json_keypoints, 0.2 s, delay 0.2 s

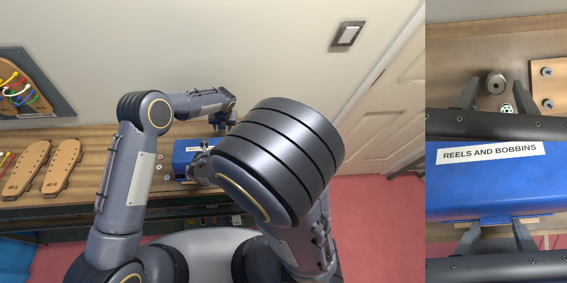R 360 3 88, 37 1 -93, 1 -100 0, 49. L 599 -88 67, 26 -5 -97, -17 -99 0, 52. Base. Head -4 53. Camera 46 -5 716, 59 -4 -80, -7 -100 0
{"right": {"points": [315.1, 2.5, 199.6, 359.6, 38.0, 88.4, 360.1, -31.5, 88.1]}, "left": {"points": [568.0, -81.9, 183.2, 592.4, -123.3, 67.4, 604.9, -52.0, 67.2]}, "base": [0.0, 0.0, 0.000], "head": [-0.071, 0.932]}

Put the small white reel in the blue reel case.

{"right": {"points": [315.5, 2.9, 199.3, 360.3, 32.6, 88.0, 360.5, -27.0, 88.1]}, "left": {"points": [567.9, -81.9, 170.6, 592.4, -123.3, 54.9, 604.8, -52.1, 54.6]}, "base": [-0.2, -0.2, 0.000], "head": [-0.068, 0.930]}
